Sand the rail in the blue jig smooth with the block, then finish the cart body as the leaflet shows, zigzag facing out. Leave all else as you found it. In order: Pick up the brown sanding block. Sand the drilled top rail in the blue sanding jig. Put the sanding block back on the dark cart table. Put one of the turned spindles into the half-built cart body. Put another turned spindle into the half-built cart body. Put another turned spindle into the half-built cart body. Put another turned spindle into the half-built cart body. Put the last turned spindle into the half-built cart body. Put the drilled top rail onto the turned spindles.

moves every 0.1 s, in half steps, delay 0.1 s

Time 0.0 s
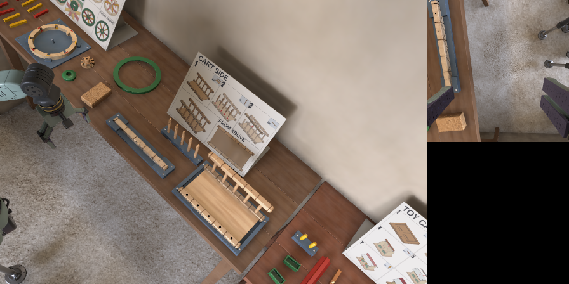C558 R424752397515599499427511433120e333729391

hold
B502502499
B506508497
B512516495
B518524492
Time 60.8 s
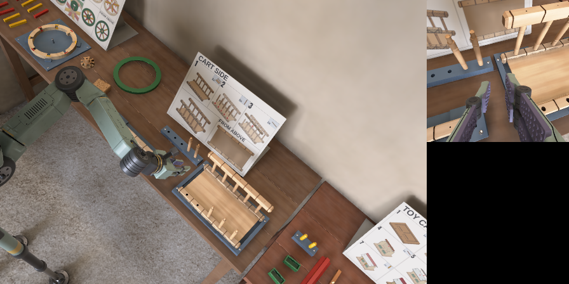C558 R516782393561571535550500414023e421741438

R490510604
R515520583499500502500
R540530559
R545530540
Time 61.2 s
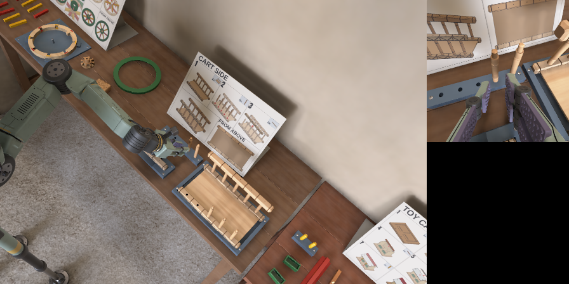C558 R517785412560572534550500414023e409745447

R539524525
R530518517
R522514510
hold
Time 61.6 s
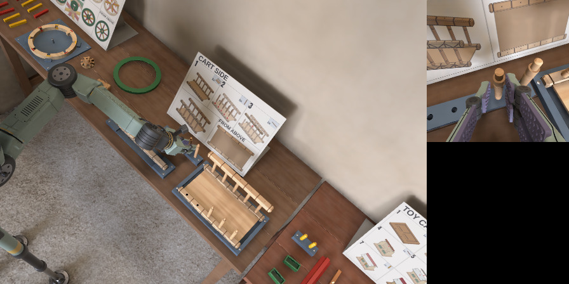C558 R524790417560572535550500414023e412748446

R504502502
R500500500
hold
R500500500500500500477
hold
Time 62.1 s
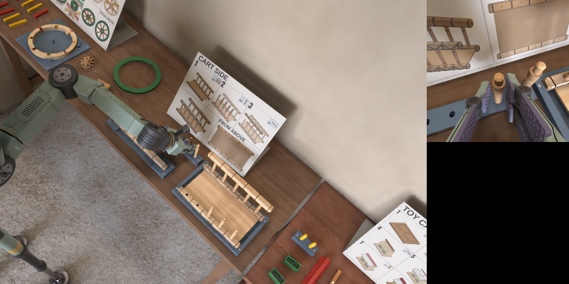C558 R525790418560572535550500414023e412749446

hold
hold
hold
hold
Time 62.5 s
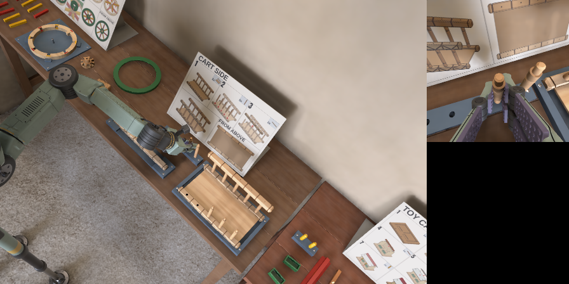C558 R525790418560572535550500414011e412749446

hold
hold
R500498500
R500488500
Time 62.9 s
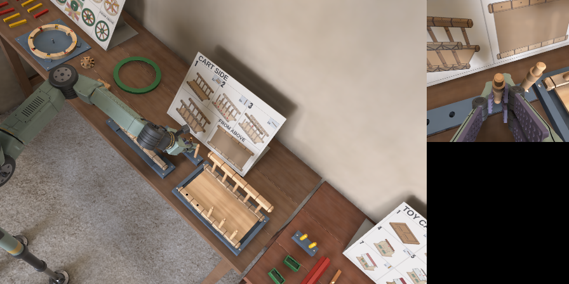C558 R525790418560572535550500414010e412749446

R496474498
R489458495
R476452486
R449464467
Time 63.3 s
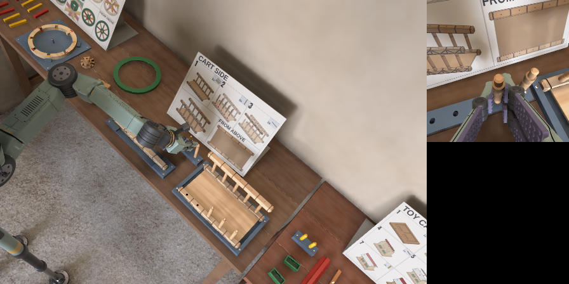C558 R524786417560572535550500414010e412747445

R435480446
R452492426
R484494410
R522494400
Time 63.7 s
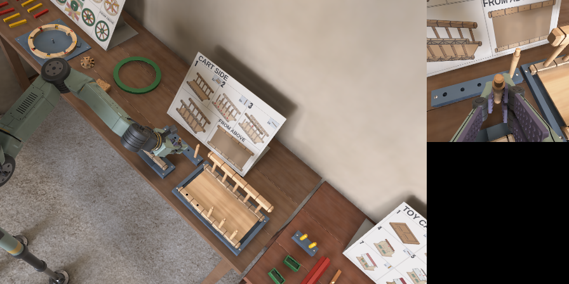C558 R514780408561572535550499414010e409742446

R542494403
R553494404
R555494404
R553494404
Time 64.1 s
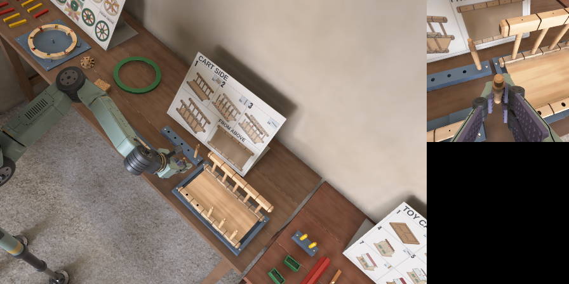C558 R521779387559572535551500414010e425739434

R552494405
R547496416
R538502430
R528516451
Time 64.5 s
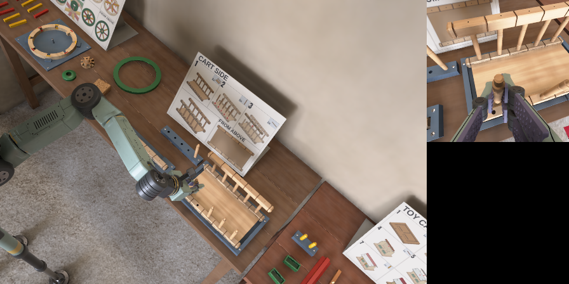C558 R531778368559572535551500414010e439739418

R517526470
R510528485
R504522491
hold
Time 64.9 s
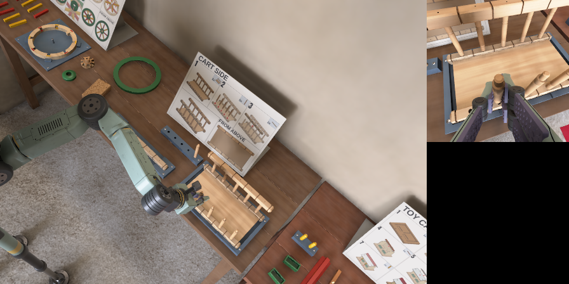C558 R535782361560572535550500414010e444741411

R500506500
hold
hold
R500504500
R499506502
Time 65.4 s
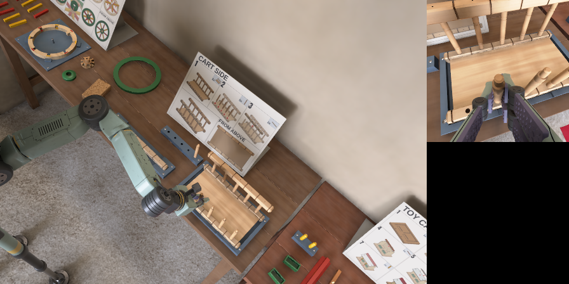C558 R536784360560572535550500414010e445742411

R499512502
R500518500
R500520500
R500520500
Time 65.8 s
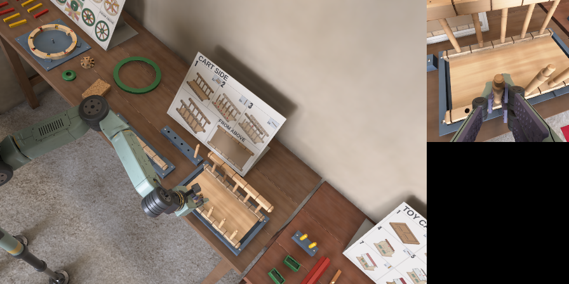C558 R536786361560572535550500414010e445743412

R502512501
R500508500
hold
hold
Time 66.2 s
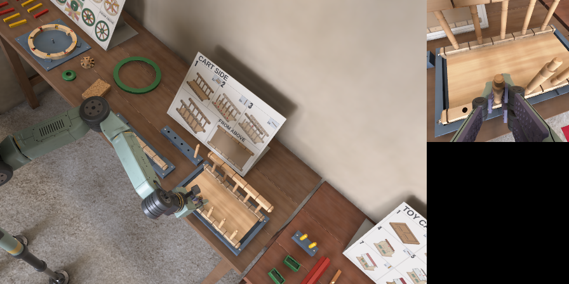C558 R536788360560572535550500414010e445744412

R500502500
hold
hold
hold
R500500500
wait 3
R500500500500500500513
hold
hold
